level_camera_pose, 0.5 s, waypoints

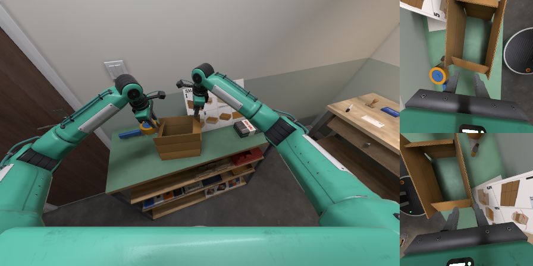R -22 445 547, -17 98 10, -7 -11 99, 37. L -218 440 464, 11 97 22, 8 21 -97, 36. Base. Head 0 48. Camera 691, 0 75 67, 100 0 0
R494611387483598510493489599037 L445610366511597522508521403036 B500500500 E500500

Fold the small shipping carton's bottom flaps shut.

R489617390476597497488500599036 L456616352524597503514500401036
